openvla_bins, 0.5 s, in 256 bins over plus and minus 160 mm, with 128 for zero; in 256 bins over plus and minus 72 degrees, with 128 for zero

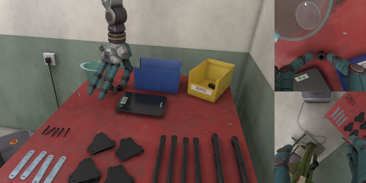R -413 -16 324, -1 87 49, 85 -25 47, 202, tips 0 -119 232, 37 116 235, 0 116 235, -37 116 235. L -95 -34 1144, -1 87 50, 62 -39 69, 47, tips 0 39 231, 37 -164 206, 0 -37 235, -37 -163 208. Camera 564, 1 -87 -49

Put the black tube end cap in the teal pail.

128 128 128 128 128 128 255 128 128 128 128 128 128 128 128 128 128 128 128 128 128 128 128 128 128 30 128 118 128 128 128 128 128 139 128 128 128 128
